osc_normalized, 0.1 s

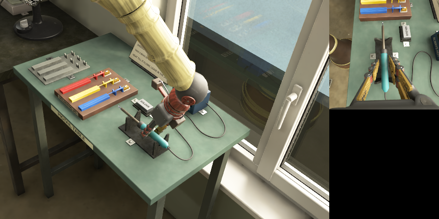R 666 -18 52, -15 43 -89, 94 34 1, 33. Base. Camera 286 -793 882, 36 67 -65, 91 -39 10

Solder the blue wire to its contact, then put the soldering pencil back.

[-0.002, -0.001, 0.031, 0.000, 0.000, 0.000, 0.50, 0.000, 0.000, 0.000]
